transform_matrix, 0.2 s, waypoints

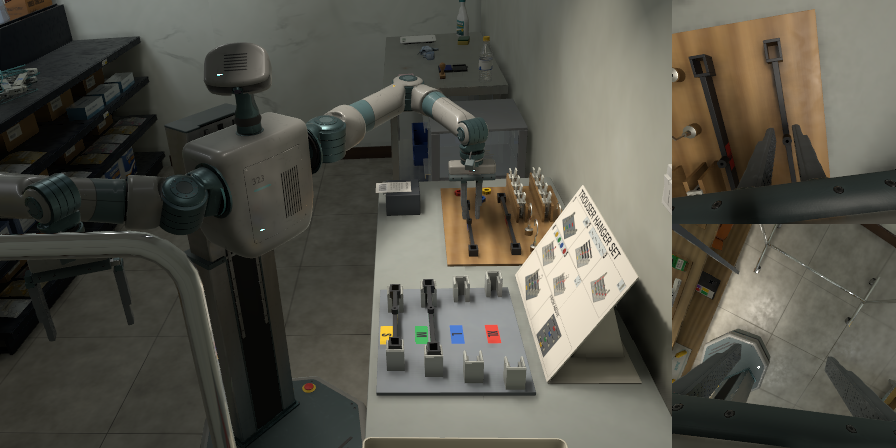R 220 -565 284, 0 0 -100, -54 -84 0, 128. L 341 545 70, 0 0 -100, -81 -59 0, 26. Base. Camera 1255 -946 974, -62 63 -47, 74 67 -8
right matrix: 0.843 -0.538 -0.001 0.220 -0.538 -0.843 -0.004 -0.565 0.001 0.004 -1.000 0.284; gripper: 0.128
left matrix: 0.592 -0.806 0.000 0.341 -0.806 -0.592 0.002 0.545 -0.002 -0.002 -1.000 0.070; gripper: 0.026
base: 0.000 0.000 0.000

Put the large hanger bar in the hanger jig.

right matrix: 0.843 -0.538 -0.002 0.220 -0.538 -0.843 -0.002 -0.565 0.000 0.002 -1.000 0.284
left matrix: 0.592 -0.806 0.001 0.340 -0.806 -0.592 0.002 0.545 -0.001 -0.002 -1.000 0.060
